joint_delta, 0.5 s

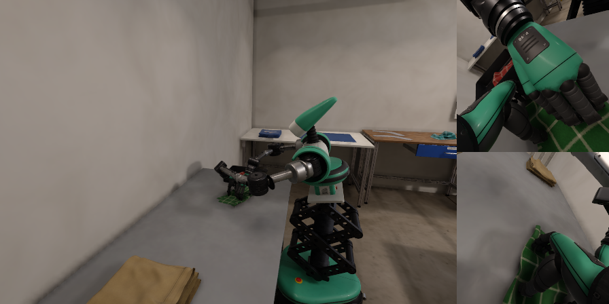R joints 90 13 -89 98 68 -53 17, 436 176 15, 0 3 -100, 32 95 2, 80, tips 15 -4 123, 21 91 125, 4 90 125, -13 90 121, -28 92 108. L joints 88 45 -79 83 116 -78 -77, 526 140 15, 0 -1 -100, 33 94 -1, 81, tips 15 3 124, 21 -94 125, 4 -91 125, -13 -91 121, -27 -89 109. Torso joints 167. Base. Camera 23 1377 681, 38 -88 -29, -92 -40 -1

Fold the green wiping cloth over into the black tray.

R495499497493499504495455t501534500i500483500m500492499r500493500l500494501 L496496498492498501495483t501485502i500511501m500504501r500506500l499503500 B500500500
